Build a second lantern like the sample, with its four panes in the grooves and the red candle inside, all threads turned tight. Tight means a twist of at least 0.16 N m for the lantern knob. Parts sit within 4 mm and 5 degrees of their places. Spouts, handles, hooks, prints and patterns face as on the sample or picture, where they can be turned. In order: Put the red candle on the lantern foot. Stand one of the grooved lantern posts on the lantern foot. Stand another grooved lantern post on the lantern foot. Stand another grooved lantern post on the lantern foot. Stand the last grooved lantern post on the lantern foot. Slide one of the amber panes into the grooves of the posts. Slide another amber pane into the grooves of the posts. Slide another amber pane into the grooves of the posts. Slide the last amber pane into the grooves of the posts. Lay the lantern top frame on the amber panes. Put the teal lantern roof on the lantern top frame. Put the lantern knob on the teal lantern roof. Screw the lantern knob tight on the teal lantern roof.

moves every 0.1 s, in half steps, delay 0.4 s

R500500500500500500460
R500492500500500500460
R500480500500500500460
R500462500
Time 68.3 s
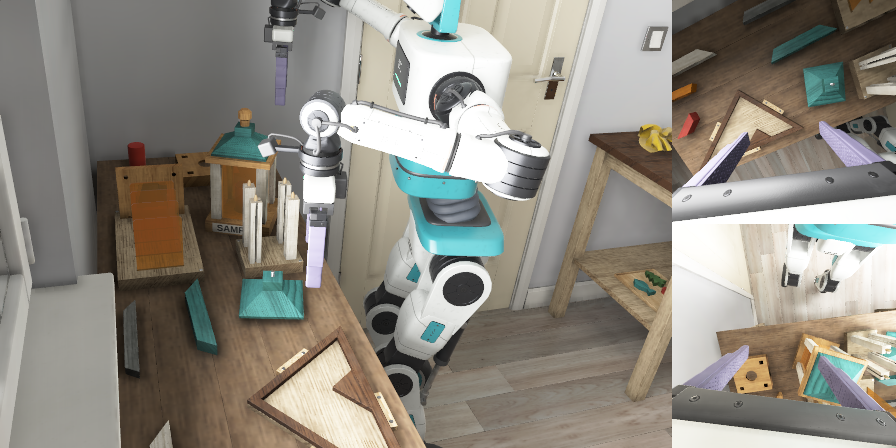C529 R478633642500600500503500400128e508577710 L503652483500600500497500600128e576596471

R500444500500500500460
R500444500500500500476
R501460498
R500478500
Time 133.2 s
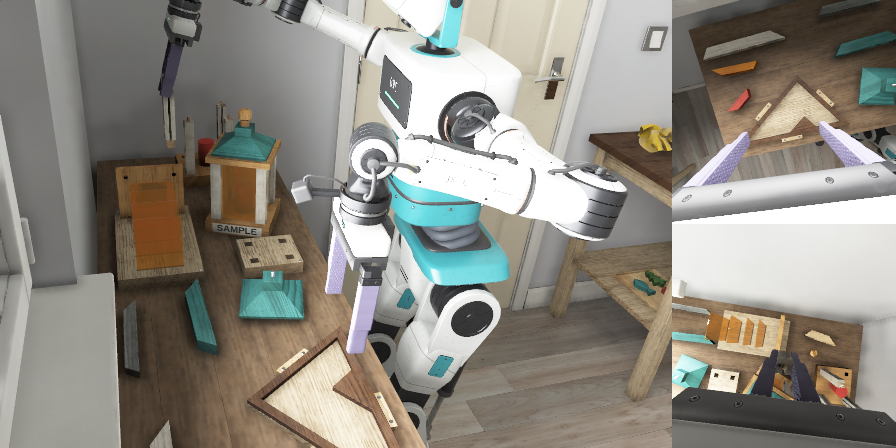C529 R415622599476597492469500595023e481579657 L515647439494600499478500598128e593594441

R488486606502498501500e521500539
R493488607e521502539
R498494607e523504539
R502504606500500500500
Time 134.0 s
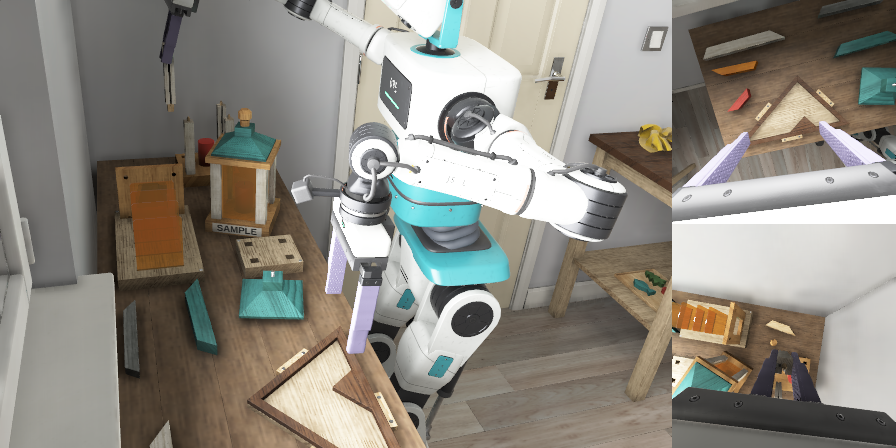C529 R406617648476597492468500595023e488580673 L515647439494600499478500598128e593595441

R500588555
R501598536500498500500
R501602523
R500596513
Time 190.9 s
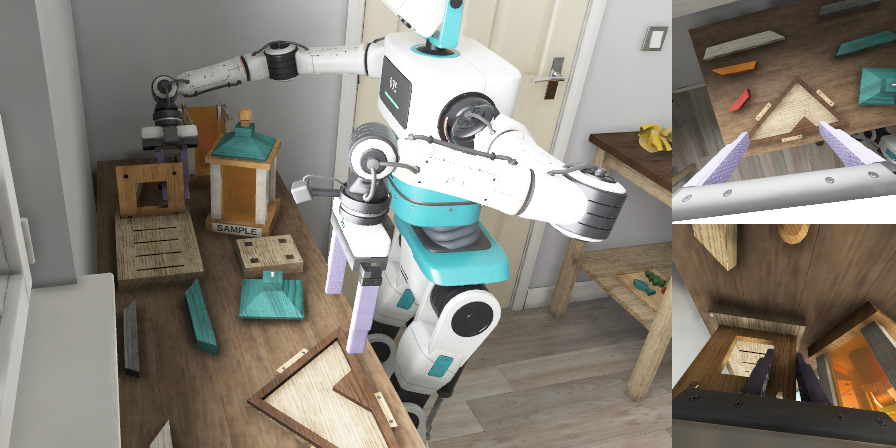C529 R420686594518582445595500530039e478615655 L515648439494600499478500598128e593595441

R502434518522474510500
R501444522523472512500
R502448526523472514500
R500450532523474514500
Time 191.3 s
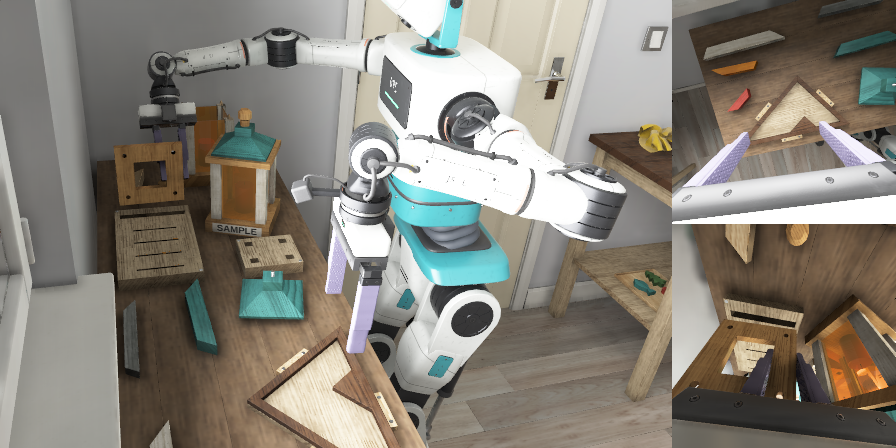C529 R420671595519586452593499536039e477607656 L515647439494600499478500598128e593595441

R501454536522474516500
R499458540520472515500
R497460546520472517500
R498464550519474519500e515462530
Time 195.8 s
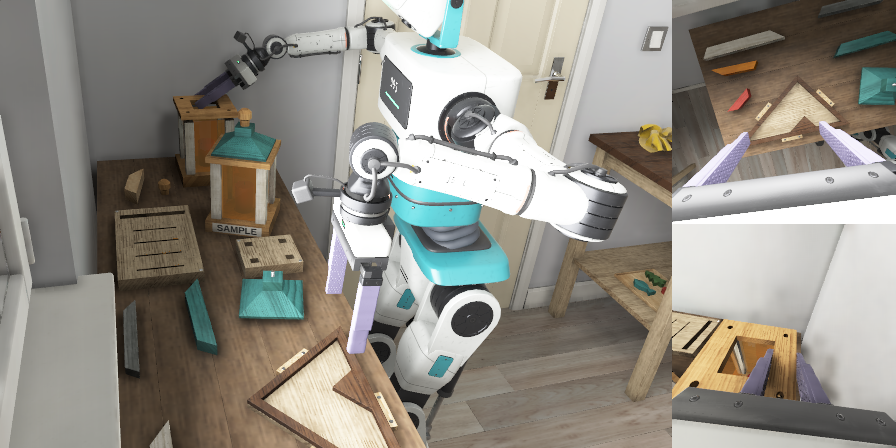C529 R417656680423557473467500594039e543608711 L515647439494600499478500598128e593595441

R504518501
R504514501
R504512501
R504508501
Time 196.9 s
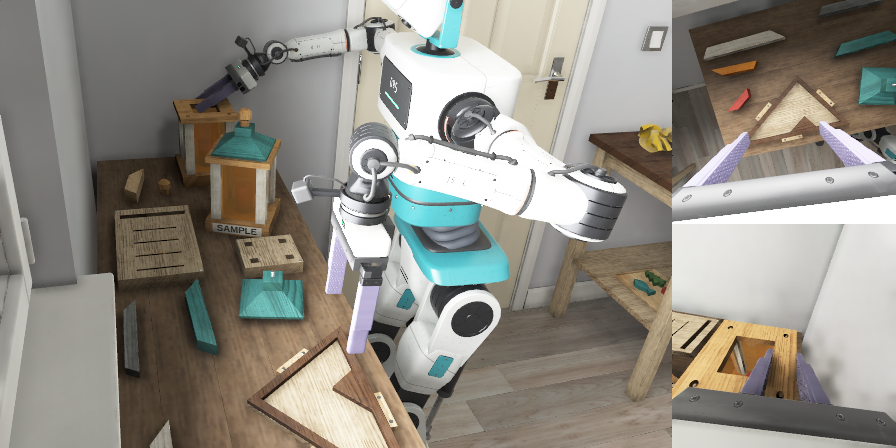C529 R417659680422556473467500594039e543608711 L515647439494600499478500598128e593595441

hold
R502494501
R499478502501502503500
R497452501
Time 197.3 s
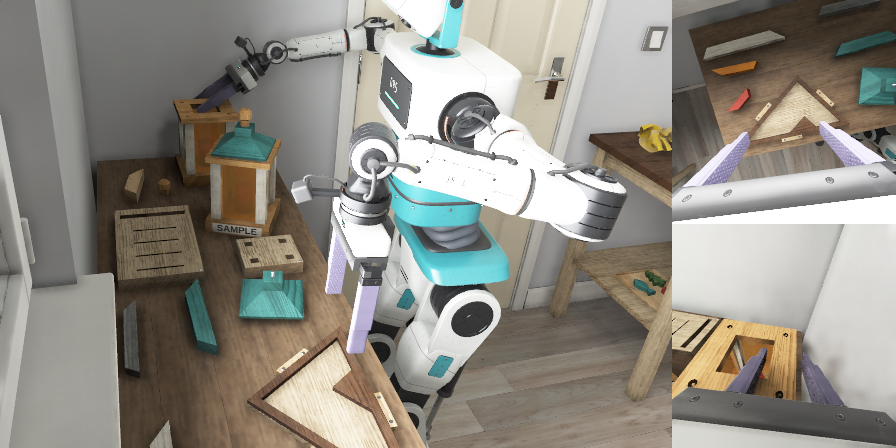C529 R417659680422557472466500594064e543608711 L515647439494600499478500598128e593595441

R497430495
R495426477500498500500
R491440451501496498500
R486462422501490496500
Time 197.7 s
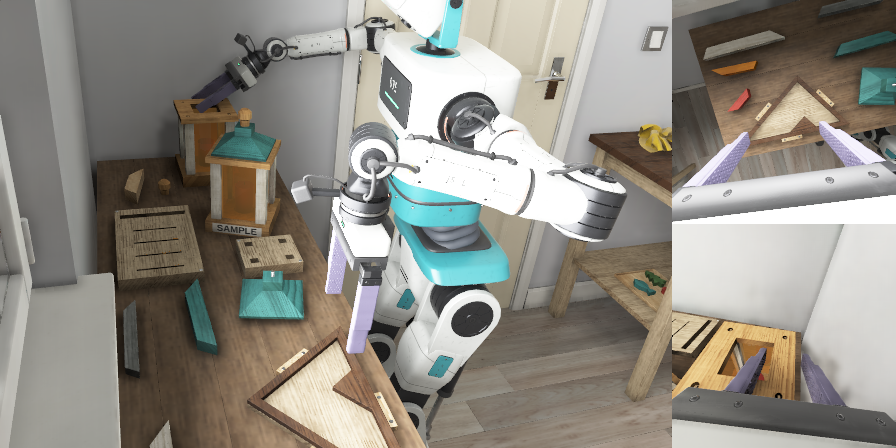C529 R417656680422557473467499594064e543608711 L515647439494600499478500598128e593595441

R484488404503486492500
R485508396503482491500
R483516393505478491500
R485520396506478489500
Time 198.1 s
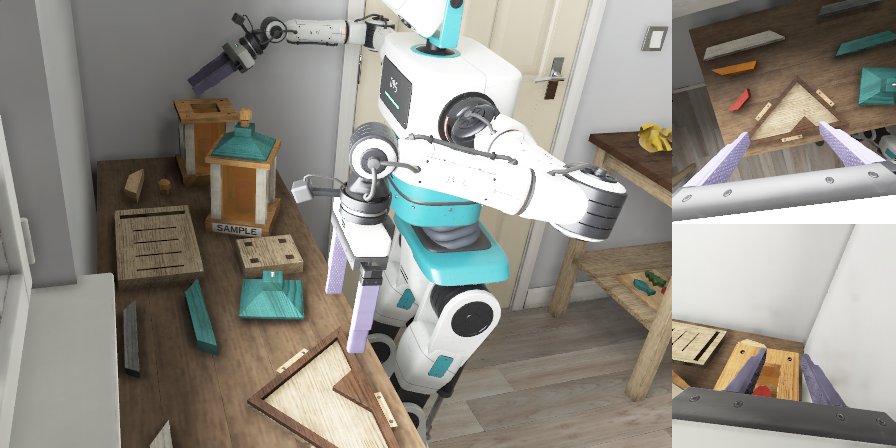C529 R416642672423557472465499594064e541607711 L515647439494600499478500598128e593595441

R485520396506478489500e423464466
R486520396506478489500
R486516398507478492500
R488522397508478490500
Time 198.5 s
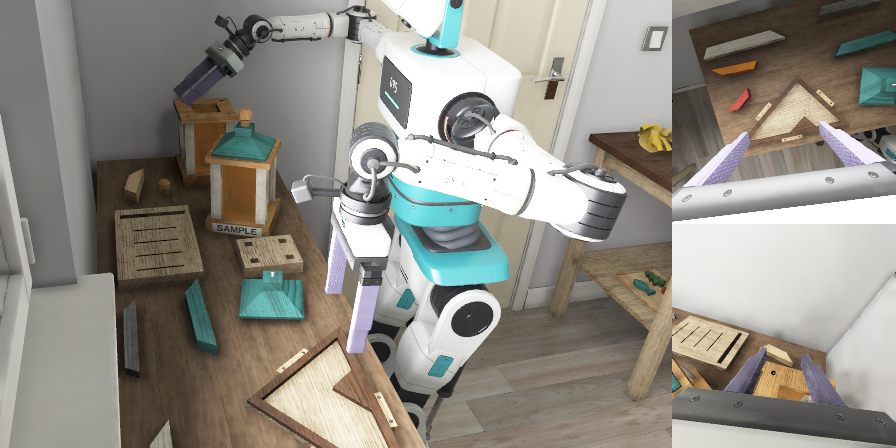C529 R412644650432563463452499588064e528601708 L515647439494600499478500598128e593595441

R491522396508478490500
R497522396509478492500
R503520396509478492500e439484437
R512520396509478492500e444484435
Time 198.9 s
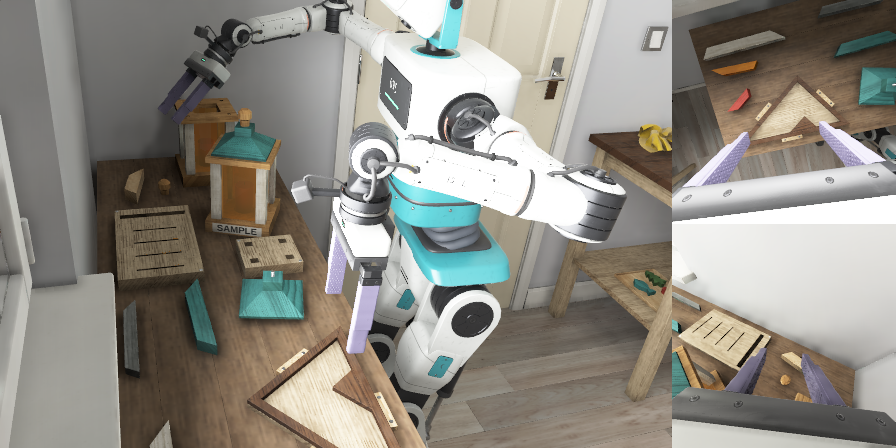C529 R409648627444571456438499578064e511594700 L515647439494600499478500598128e593595441

R517522398509478492500e450488435
R525522401509478492500
R533522403509478492500
R542524407510478495500
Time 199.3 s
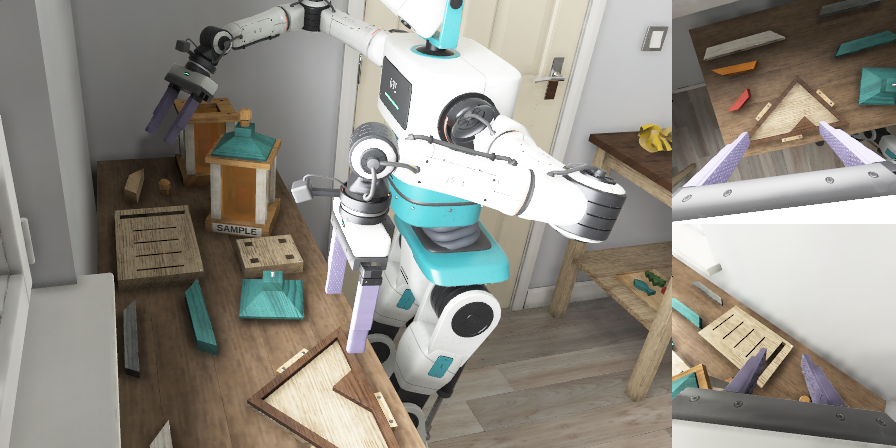C529 R409653604457577453425499567064e495590686 L515647439494600499478500598128e593595441

R550522409510478495500
R557522412510478495500
R562520415510478495500
R569520422510478495500e482492439
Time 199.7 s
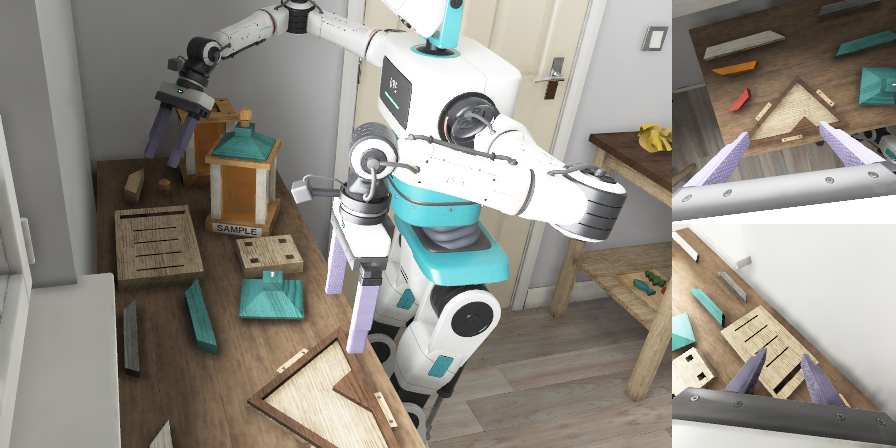C529 R414657584469582452416500555064e485589671 L515648439494600499478500598128e593595441

R573520427510478495500e486490441
R578520431512478496500e489492439
R581520434512478496500e491492438
R582518437511478498500
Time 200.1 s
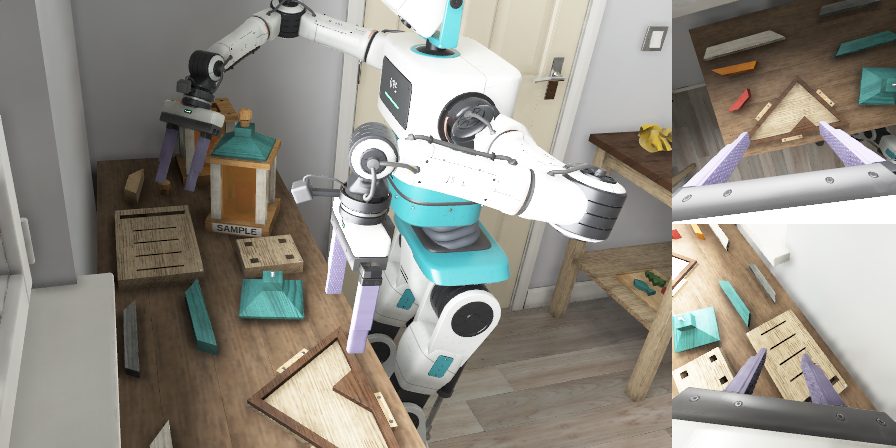C529 R428663563481587455407499538064e479588658 L515647439494600499478500598128e593595441

R584518440511478498500
R586518440511478498500
R586520440511476498500
R584520440511478499500
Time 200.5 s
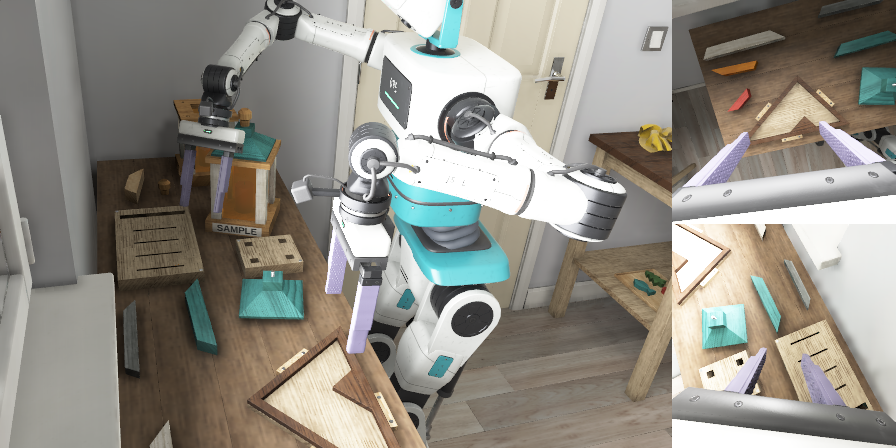C529 R445667548491592461402499522064e476586644 L515647439494600499478500598128e593595441

R582518439511482499500
R579518440508486501500
R574522445504490499500
R556522458502494501500
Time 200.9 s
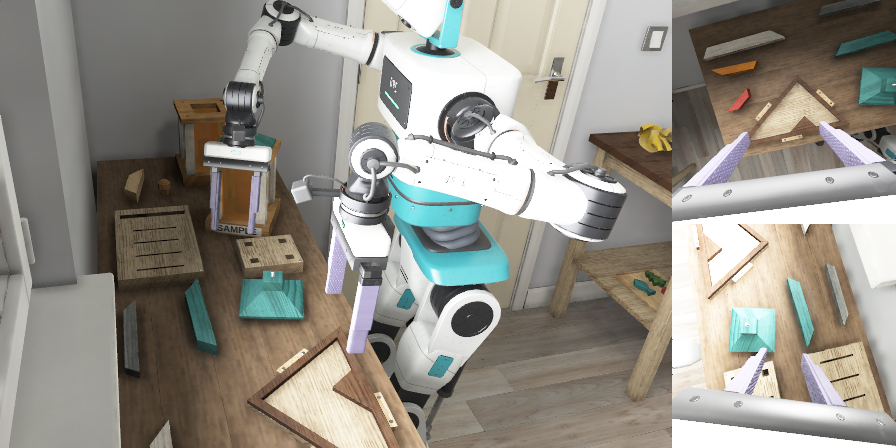C529 R464671534498595469400499504064e476585629 L515647439494600499478500598128e593595441

R534522474
R517516487
R506508496
hold
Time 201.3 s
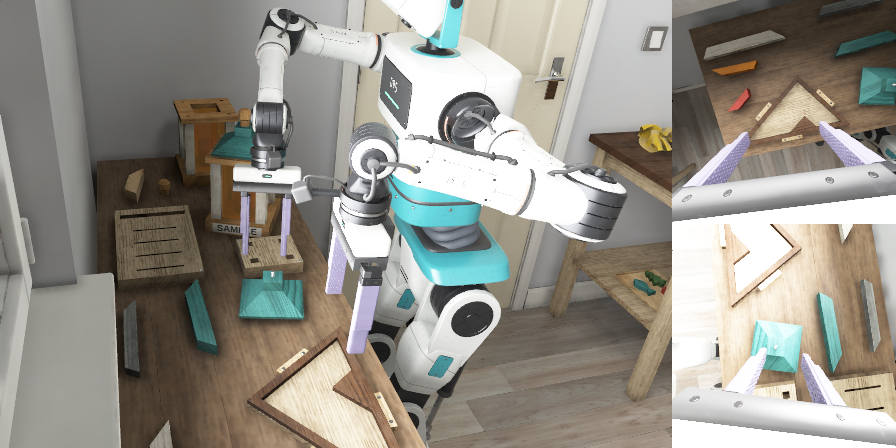C529 R481676522501597474400499495064e479586612 L515648439494600499478500598128e593595441

hold
hold
R500512500501500498500e501502496
R500526500
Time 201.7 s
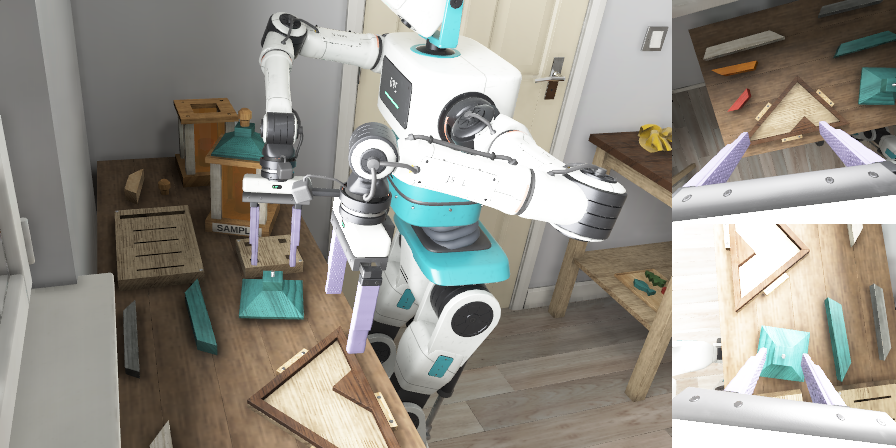C529 R484679519500597474400499494064e480588607 L515647439494600499478500598128e593595441

R500540500
R499544497
R501538498
R501526498
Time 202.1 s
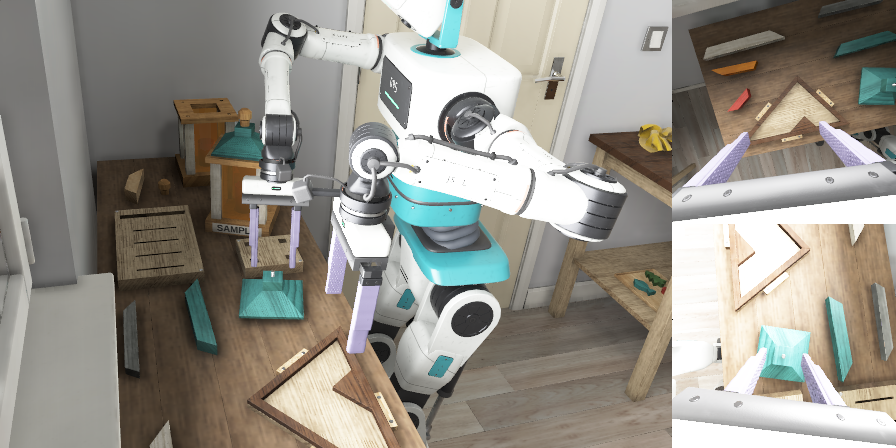C529 R484680519501597474400499494064e480588607 L515647439494600499478500598128e593595441

R500514500
hold
hold
hold
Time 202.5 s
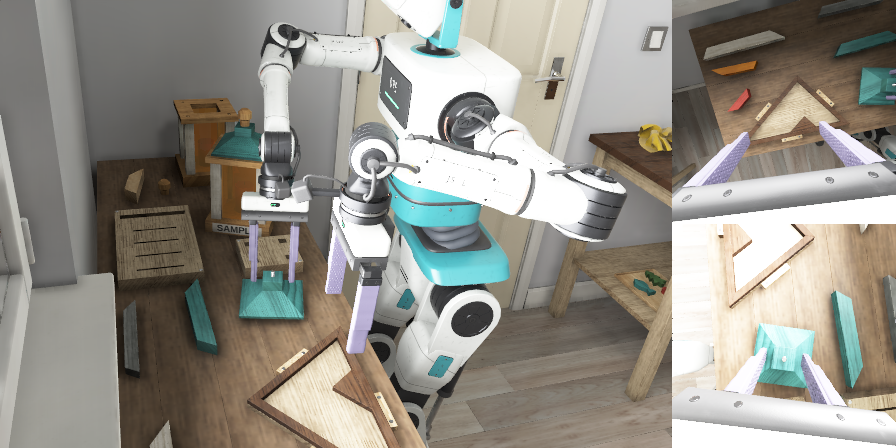C529 R484689519501597474400500494064e480593605 L515647439494600499478500598128e593595441

R500498500500500500460
R500498500500500500460
R500500500500500500460
R500500500500500500460
R500500500501500498461
hold
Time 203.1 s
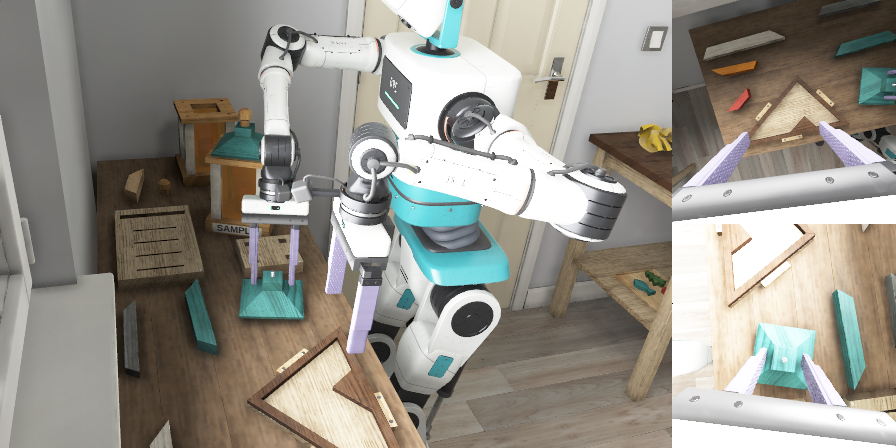C529 R484690519501597474400500494064e480594605 L515647439494600499478500598128e593595441

R500494500
R500480500
R498454499
R497428501499504502500
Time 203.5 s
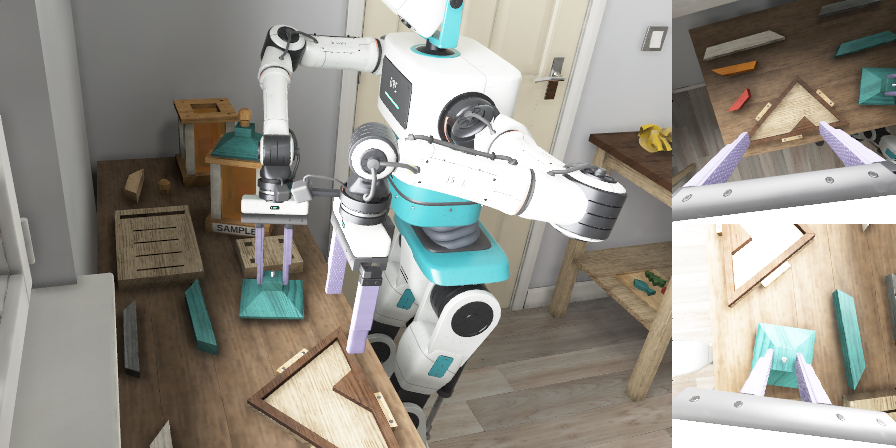C529 R484690519502597475400501494039e480594605 L515647439494600499478500598128e593595441

R494408506499508502500
R490396509500512500500
R482394515501516498500
R477398520500518500500
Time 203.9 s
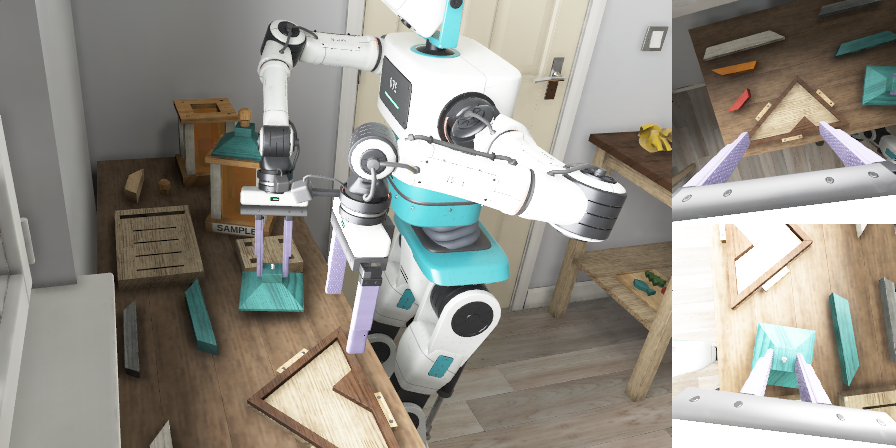C529 R484683519502597475400500495039e480592606 L515648439494600499478500598128e593595441

R470402528500520500500e511444537
R463408536500522500500e511448542
R451418545500522500500
R442430554500522500500
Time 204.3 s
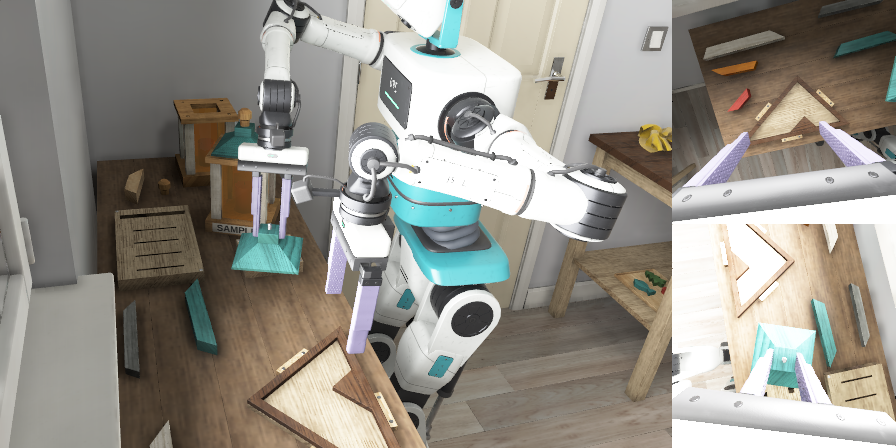C529 R481661522499597475400500505039e481579611 L515648439494600499478500598128e593595441

R433442560500522500500
R429458567500522500500
R425472572500522500500
R423486573500522500500
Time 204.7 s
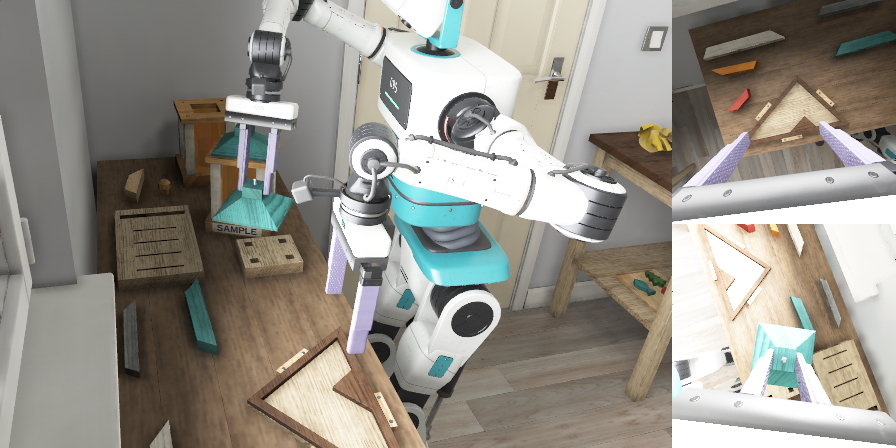C529 R471642531495597475402500521039e483569620 L515648439494600499478500598128e593595441

R424494576502522501500
R427498579502522501500
R430498582499522502500e504502552
R435498588499522502500e506500551
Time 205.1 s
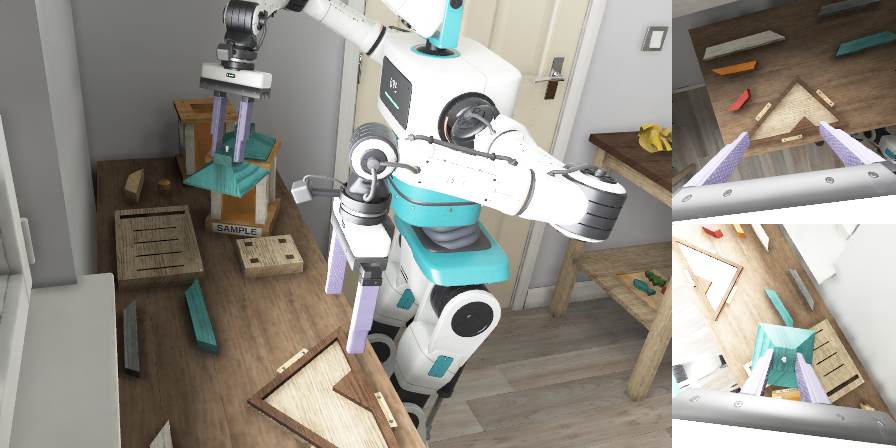C529 R456633545491597476407501538039e483566633 L515647439494600499478500598128e593595441

R442498590502522501500e508504551
R447498594502522501500e510504552
R453498596500522500500
R460496600500522500500
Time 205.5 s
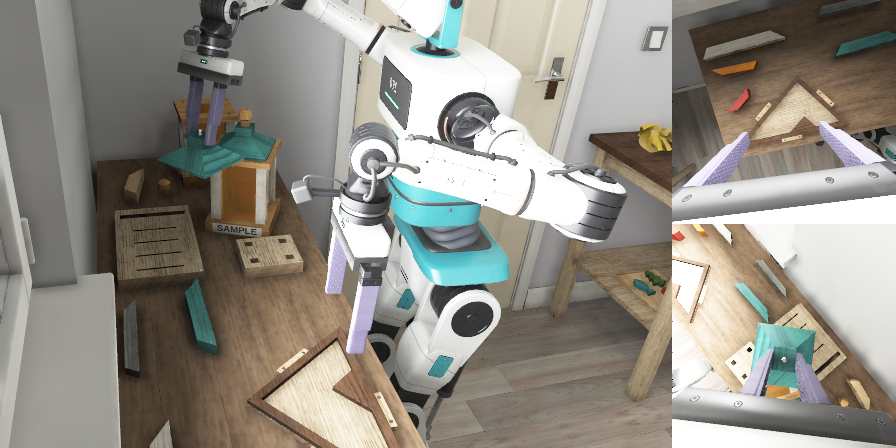C529 R440633563487597478415500553039e483568644 L515647439494600499478500598128e593595441

R467498603502522501500
R473498605502522501500
R479498605500520500500
R486498605500520500500e531506559
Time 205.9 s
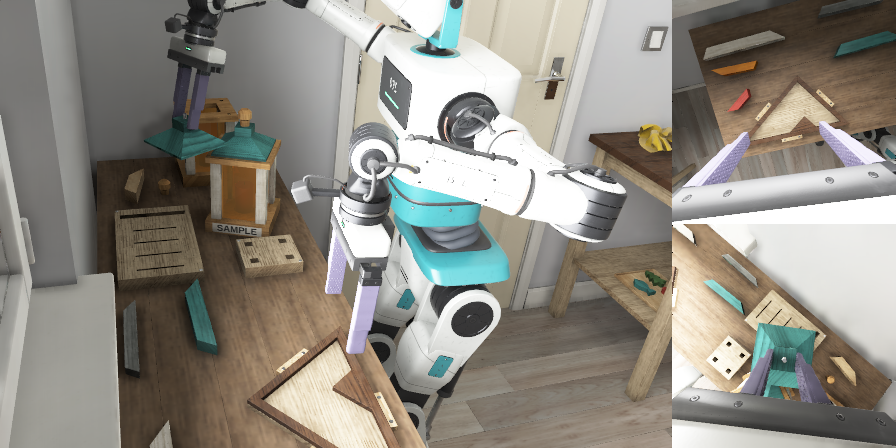C529 R429633584483597480425500566039e485569656 L515647439494600499478500598128e593595441

R491498607502522501500e533506558
R498498607502522501500e536508556
R502498608500522500500e538514557
R506498608500522500500e539514553
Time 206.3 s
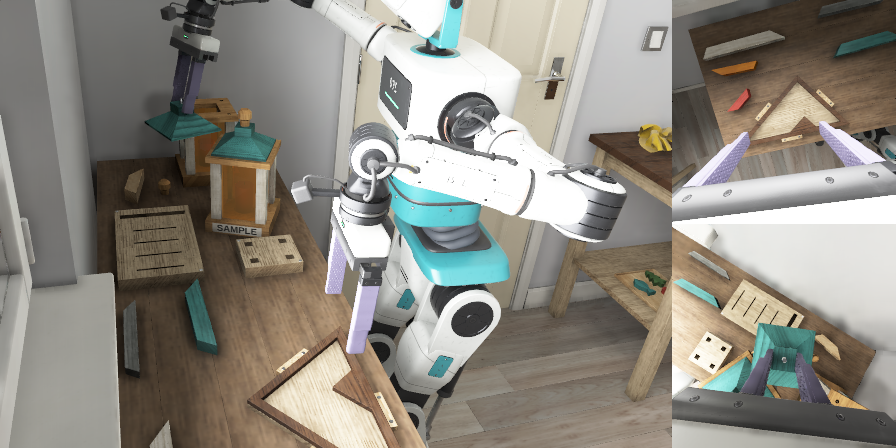C529 R423633607480597483436500577039e490571669 L515648439494600499478500598128e593595441

R508498608500522500500
R509498606500520500500
R507500606503518499500
R507500606503514499500
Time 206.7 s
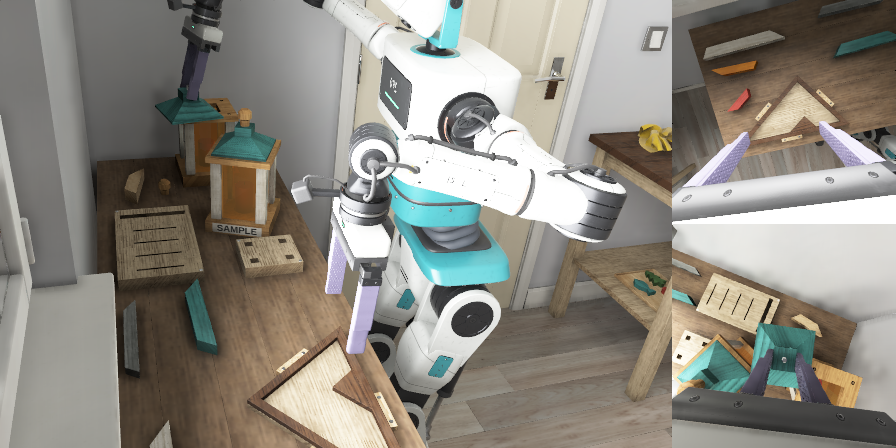C529 R423633631477596487450500587039e498574682 L515648439494600499478500598128e593595441

R507506593500510500500
R505514571
R504520546502502501500
R502524518
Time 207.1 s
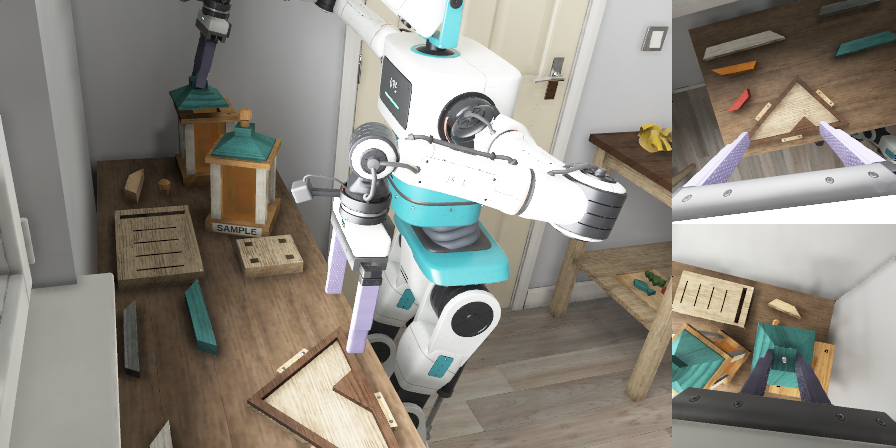C529 R424633652476597491462500593039e506578693 L515647439494600499478500598128e593595441

R501520503
hold
hold
hold
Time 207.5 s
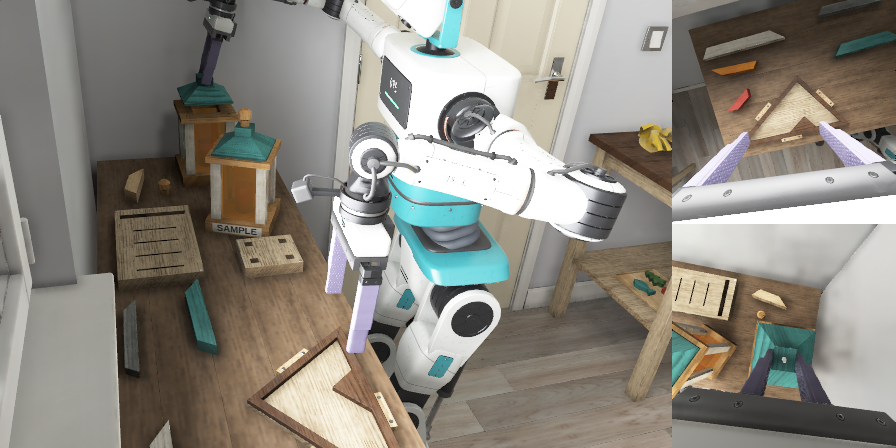C529 R425636668475597492467499594039e512583698 L515647439494600499478500598128e593595441

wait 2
R501504498498500499500e501492498
R499508496e499494497
R499508496
R501510498
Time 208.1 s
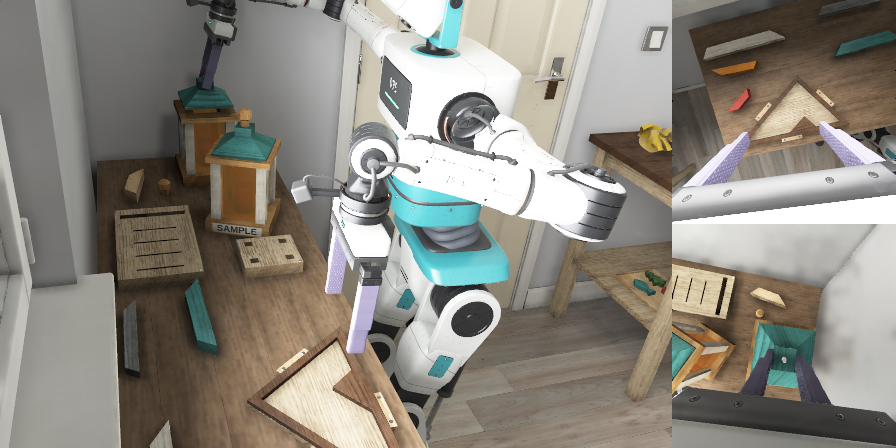C529 R425638668475597492467499594039e512584699 L515647439494600499478500598128e593595441

R500512500
R502514501
R502516501
R500520500
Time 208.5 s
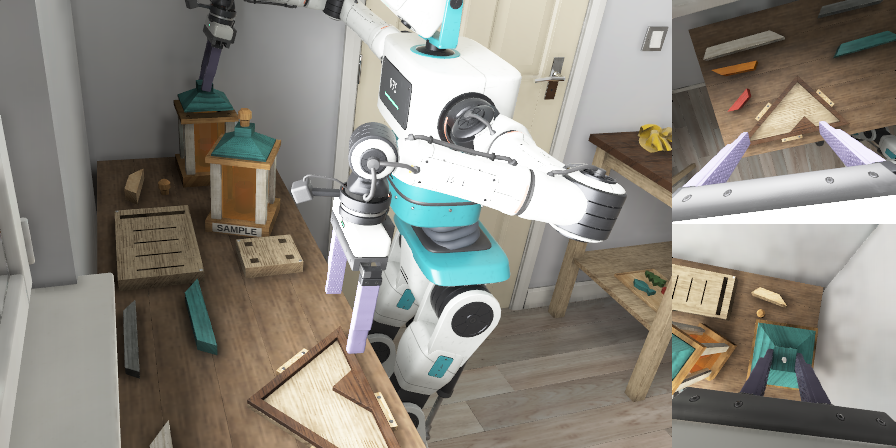C529 R425640668476597491467500594039e512584698 L515647439494600499478500598128e593595441

R500522500
R500522500
R500522500
R500526500
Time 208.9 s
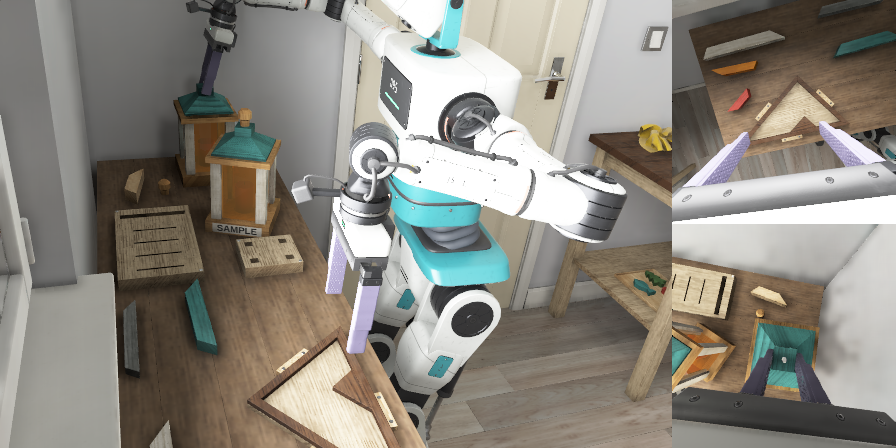C529 R425643668475597491467500594039e512585699 L515647439494600499478500598128e593595441

hold
hold
R502522501
R501516503
